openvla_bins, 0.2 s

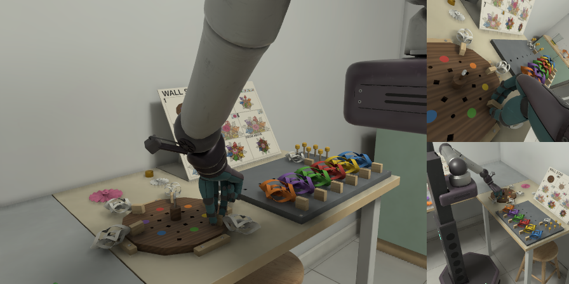R 4 152 711, 3 97 24, 33 -23 91, 14, tips 15 33 125, 24 62 125, 7 61 125, -10 43 56, -22 42 51. Base. Camera 339, -3 -97 -24

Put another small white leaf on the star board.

128 114 125 128 128 128 68 128 126 128 128 130 128 128 130 128 128 126 131 128 127 132 128 128 128
